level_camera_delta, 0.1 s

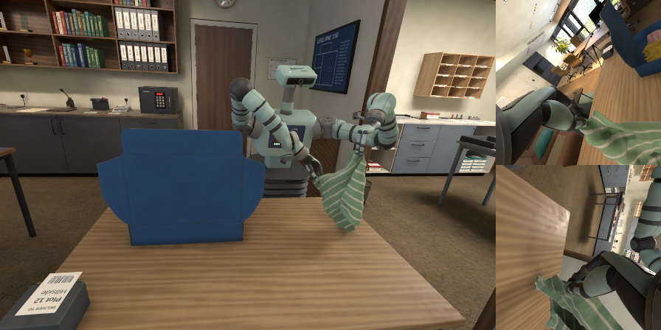R 315 384 898, 30 69 -66, 85 12 52, 0, tips 13 32 105, 19 41 105, 6 37 105. L 391 219 774, -11 98 -16, 60 20 78, 0, tips 11 -35 105, 18 -42 105, 4 -39 106. Base. Camera 566, 2 35 94, 100 -5 0

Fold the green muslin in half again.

R508491517511505501501t502524490i497485493m498494496 L504508499501511500500t504477489i498514493m500508496 B500500500
